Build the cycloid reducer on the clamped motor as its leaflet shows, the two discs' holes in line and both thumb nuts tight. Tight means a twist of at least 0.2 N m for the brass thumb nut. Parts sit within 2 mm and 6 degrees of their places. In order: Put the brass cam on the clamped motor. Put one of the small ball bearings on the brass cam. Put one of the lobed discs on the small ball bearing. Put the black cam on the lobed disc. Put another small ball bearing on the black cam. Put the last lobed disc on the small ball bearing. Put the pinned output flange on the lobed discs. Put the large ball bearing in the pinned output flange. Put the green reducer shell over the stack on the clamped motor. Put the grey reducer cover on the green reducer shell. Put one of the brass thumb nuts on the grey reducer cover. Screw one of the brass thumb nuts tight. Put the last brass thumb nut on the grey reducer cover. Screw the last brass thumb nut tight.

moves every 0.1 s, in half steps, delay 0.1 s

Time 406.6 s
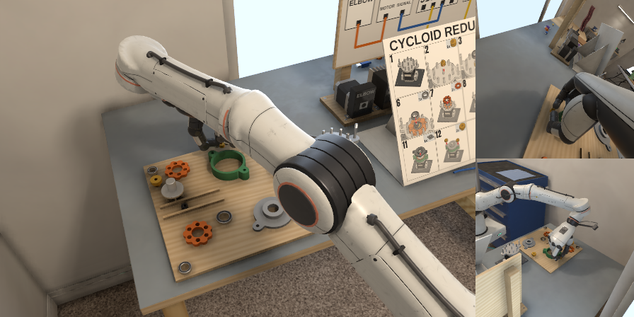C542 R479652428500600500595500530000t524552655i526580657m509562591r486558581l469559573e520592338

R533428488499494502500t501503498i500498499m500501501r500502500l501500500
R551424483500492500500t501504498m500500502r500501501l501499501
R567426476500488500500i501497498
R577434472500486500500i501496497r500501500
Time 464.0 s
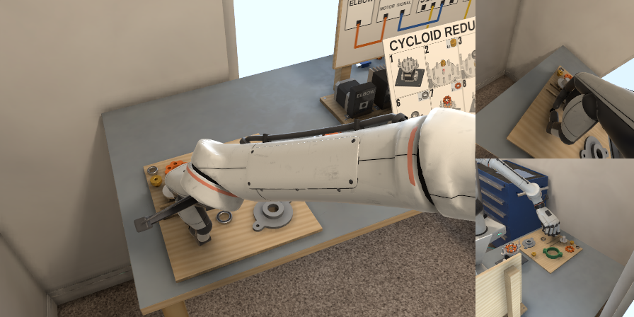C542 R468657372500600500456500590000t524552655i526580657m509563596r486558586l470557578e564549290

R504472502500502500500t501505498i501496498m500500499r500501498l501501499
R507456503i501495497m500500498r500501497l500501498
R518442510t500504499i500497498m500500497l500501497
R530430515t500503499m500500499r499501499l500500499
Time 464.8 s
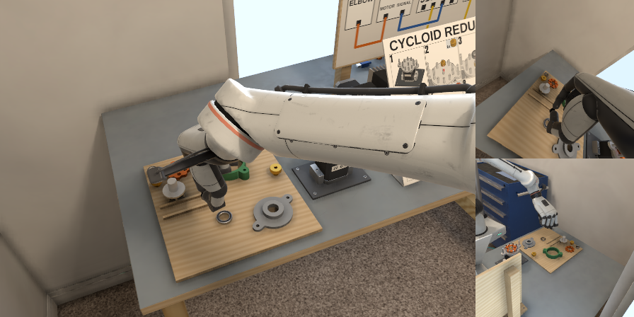C542 R477636377499600500457499590000t524552655i526580657m509563594r485559583l469558575e574548283

R590450545501504498500i501495498m500501497r500501497l501501498
R590462545501504498500t501506497i501494497m500501497r500501497l500501498
R595468547501504498500
R595474547499504497500l500500499
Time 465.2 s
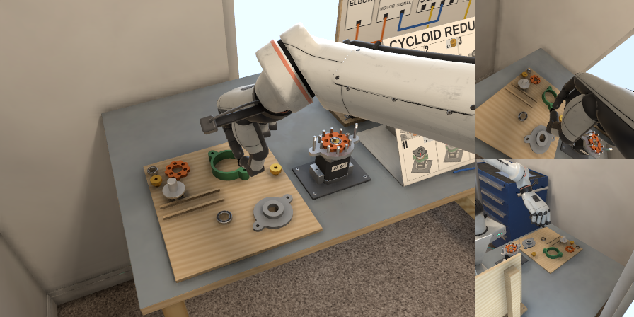C542 R495625386499600500459499591000t524552655i526580657m509564590r486560581l469559574e578549277

R593482546499504497500
R595490547
R595498547501504498500
R588506544
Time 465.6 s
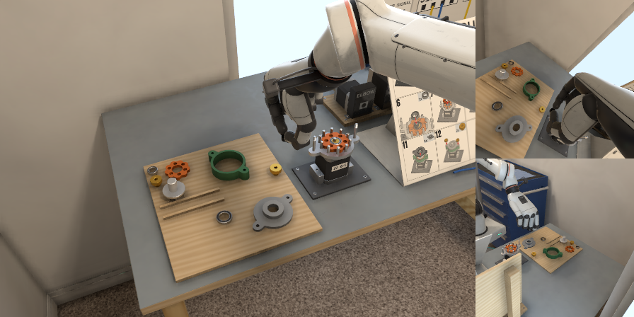C542 R516621397499600499461500592000t524552655i526580657m509564590r486561580l469559573e578549275

R582514542502504496500
R570522534
R553528525501502498500
R536532518
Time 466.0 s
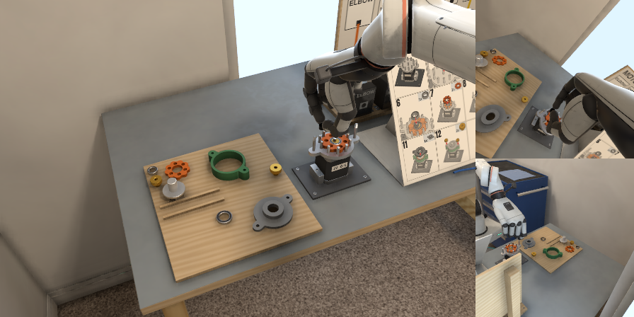C542 R534624406499600500463500593000t524552655i526580657m509564590r486561580l469559573e575549277

R522532509501502498500
R507522503
R502512501t500505498i501495498m500500499r500501499
Rt500504498i501497498m499500500r500501500
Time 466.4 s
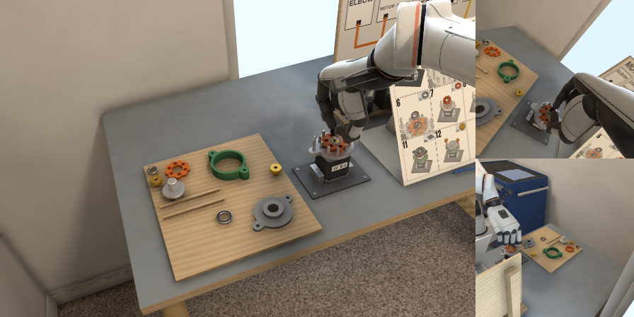C542 R539630408500600500463500593000t524552655i526580657m509564590r486561580l469559573e574549279

Rt500503499m500499502r500500502l501499502
Rm500499504r500499503
Ri500497499m500499504r500498503l501499503
hold
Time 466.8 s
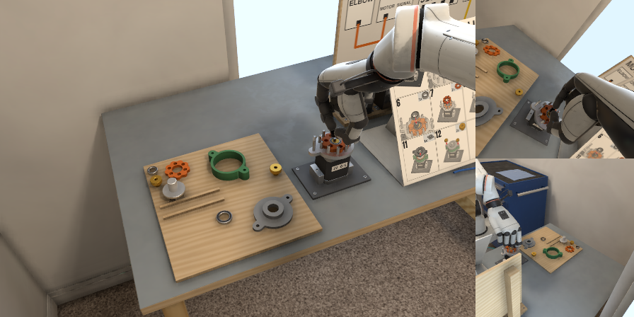C542 R539631409500600500463500593000t524552655i526580656m509563592r486560582l469558574e574549279

hold
hold
R501502498
R502504496
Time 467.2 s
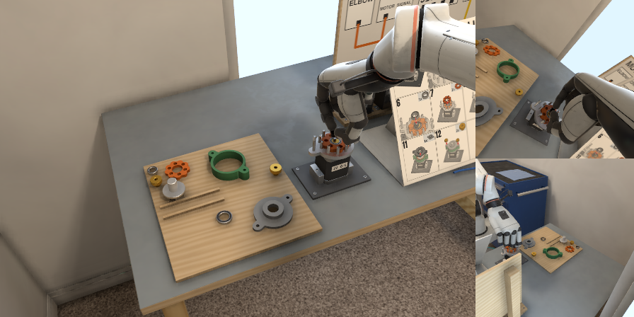C542 R539631409500600500463500593000t524552655i526580657m509562593r486559583l469558576e574549279

R501504498
R501502498
R501504498
hold
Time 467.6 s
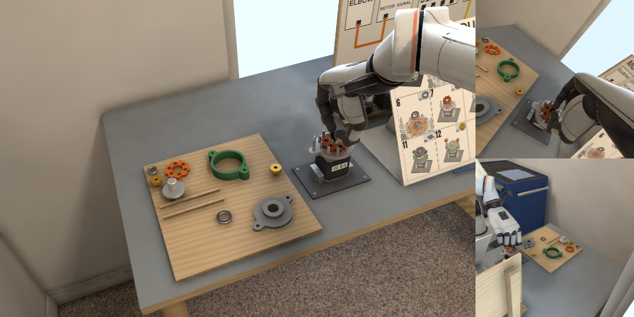C542 R539632408500600500464500593000t524552655i526580657m509562594r486559583l469558576e574549279

R500502500
R501504503
hold
R501504498
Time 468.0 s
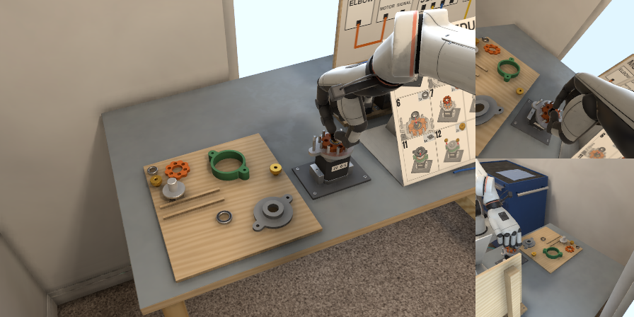C542 R539633408500600500463500593000t524552655i526580657m509562594r486559583l469558576e574549279

R501506498
R501510498
hold
hold
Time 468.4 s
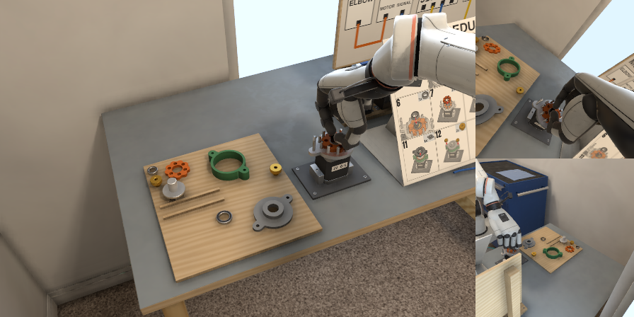C542 R539634408500600500463500593000t524552655i526580657m509562594r486559583l469558576e574549280

Rm500500501r500500501l501500501
hold
Rt501504498i501496498r499500500l501500500
Rm500501498r499501498l500501498
Rt501505498i501495498m500501497r500501497l500501497
Rt501506497m500501497r500501497
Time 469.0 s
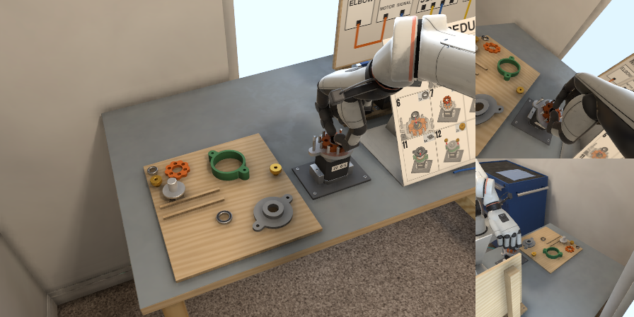C542 R539634408500600500464500593000t524552655i526580657m509563594r485559584l469558576e574549280

Rt501505498i501496498
Rt500501499i500498499m500500501r500500501l500500501
Rt500499500i500501500
Rt500498500
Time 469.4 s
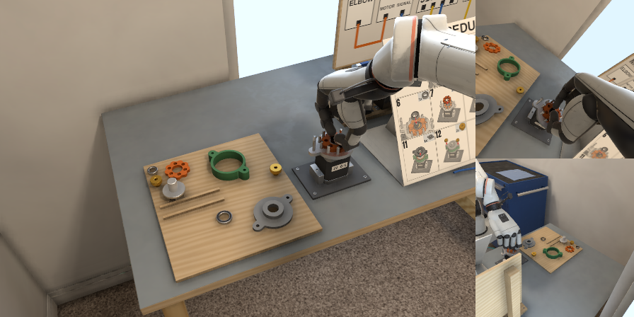C542 R539634408500600500464500593000t524552655i526580657m509564591r486560581l469559574e574549280

Rt500497500i500503500m500500501
Rt500497500i500503500
Rt500495500i499506500m500499502r500499502l501499502
Rt500494500m500499507r500499503l500500503
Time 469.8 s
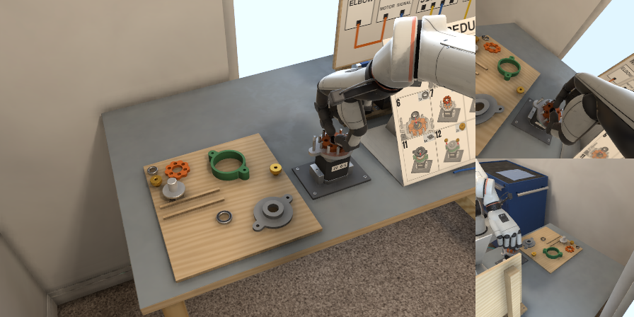C542 R539635408500600500464500593002t524550655i526583657m509563593r486560582l469559575e574549280

Rm500500508l501498506
Rt500496500m500500508r500499503l501498505
Rt500498500m500499505r500500503l500499503
Rm500500503r500500503l500500502
